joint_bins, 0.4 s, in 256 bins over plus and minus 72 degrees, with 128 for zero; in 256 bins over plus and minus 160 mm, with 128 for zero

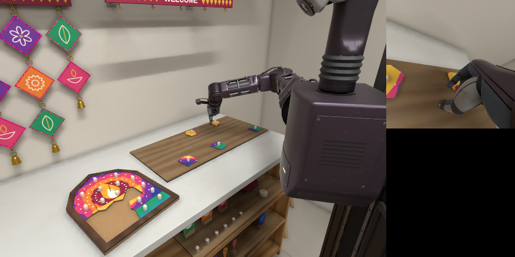R joints 122 91 -134 98 48 -77 92, 391 -565 830, 1 -4 -100, 26 -97 4, 15, tips 13 20 105, 13 59 106, 6 36 62, -8 34 55, -18 33 50. Torso joints 555. Base. Camera 209 484 1255, 23 -89 -40, -97 -24 -3

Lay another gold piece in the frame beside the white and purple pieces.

121 131 136 105 132 140 113 49 128 128 128 128 128 128 128 128 128 128 128 128 128 128 128 128 128 128 128
